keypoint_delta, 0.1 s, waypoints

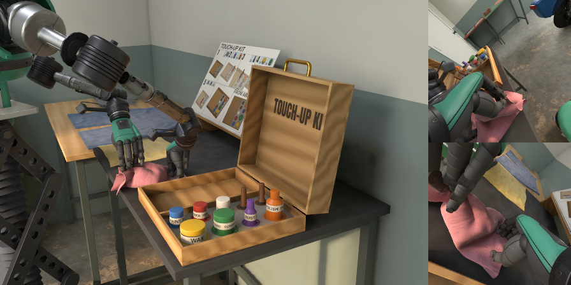R -131 494 1185, 0 100 0, -40 0 92, 40, tips 15 19 124, 21 74 126, 4 74 126, -12 76 122, -27 77 109. L -275 436 1133, 3 100 -6, -43 7 90, 0, tips 16 -38 123, 22 -52 126, 5 -50 125, -12 -47 122, -28 -88 110. Base. Camera 509, -1 31 95, 100 3 0

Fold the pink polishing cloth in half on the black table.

R500502499491501522509501480t500512500i500487500m500487500r500488500l500488500 L501500500t504468483i496525488m499509494r500500500l500500500 B500500500
